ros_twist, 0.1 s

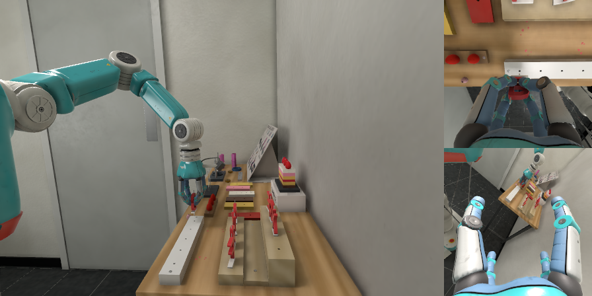R 447 -91 314, -22 88 -43, 98 19 -11, 126, tips 0 -73 123, 72 0 123, 0 72 123, -72 0 123. L 271 547 87, 0 0 -100, 81 -58 0, 9, tips 0 11 122, 11 0 122, 0 -11 122, -11 0 122. Camera 543 -60 340, -27 95 -14, 96 27 -5

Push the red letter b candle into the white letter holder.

right_twist: {linear: {x: 0.000, y: 0.000, z: 0.000}, angular: {x: 0.00, y: 0.00, z: 0.00}}
right_gripper: {position: 0.126}
right_thumb: {thumb_x: 0.000, thumb_y: 0.000, thumb_z: 0.000}
right_index: {index_x: 0.000, index_y: 0.000, index_z: 0.000}
right_middle: {middle_x: 0.000, middle_y: 0.000, middle_z: 0.000}
right_ring: {ring_x: 0.000, ring_y: 0.000, ring_z: 0.000}
left_twist: {linear: {x: -0.004, y: 0.002, z: -0.039}, angular: {x: 0.00, y: 0.00, z: 0.00}}
left_gripper: {position: 0.000}
left_thumb: {thumb_x: 0.000, thumb_y: 0.000, thumb_z: 0.000}
left_index: {index_x: 0.000, index_y: 0.000, index_z: 0.000}
left_middle: {middle_x: 0.000, middle_y: 0.000, middle_z: 0.000}
left_ring: {ring_x: 0.000, ring_y: 0.000, ring_z: 0.000}
